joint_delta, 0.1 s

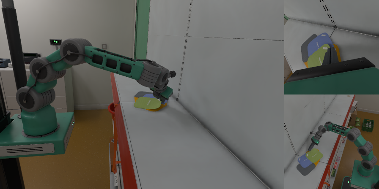R joints 23 31 15 63 -67 38 -1, 674 23 1092, 36 63 -69, 66 -69 -29, 2. Torso joints 537. Camera 368 -813 1417, 21 92 -33, 98 -20 6

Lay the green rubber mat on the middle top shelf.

R501502487491485508524502
